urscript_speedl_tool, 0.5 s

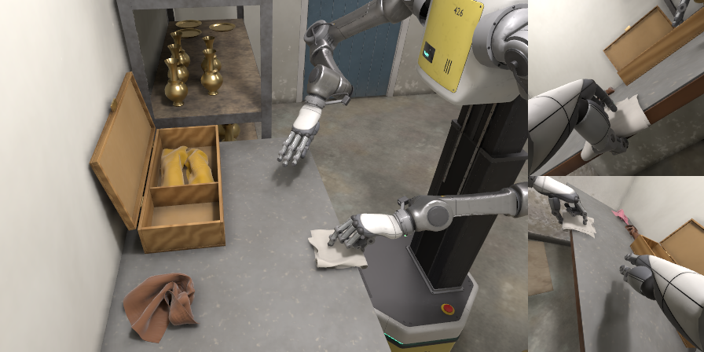R 129 674 983, -2 100 -4, -54 -4 -84, 39, tips 30 105 101, 29 155 105, 5 166 110, -19 156 105. L 200 741 657, -56 82 -7, 82 57 11, 37, tips 13 -13 134, 17 -86 135, 7 -47 81, -11 -43 71. Base. Camera 742, 0 61 79, 100 0 0

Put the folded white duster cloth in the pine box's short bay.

speedl(in_tool([0.000, 0.000, 0.000, 0.00, 0.00, 0.00]), a=5) # right
rq_move(159) # right
set_thumb([0.000, 0.000, 0.000]) # right
set_index([0.000, 0.000, 0.000]) # right
set_middle([0.000, 0.000, 0.000]) # right
set_ring([0.000, 0.000, 0.000]) # right
speedl(in_tool([-0.002, 0.006, -0.013, 0.00, 0.00, 0.00]), a=5) # left
rq_move(183) # left
set_thumb([0.000, -0.007, 0.000]) # left
set_index([-0.001, 0.014, 0.000]) # left
set_middle([0.000, 0.000, 0.000]) # left
set_ring([0.000, 0.000, 0.000]) # left
set_base([0.000, 0.000, 0.000])
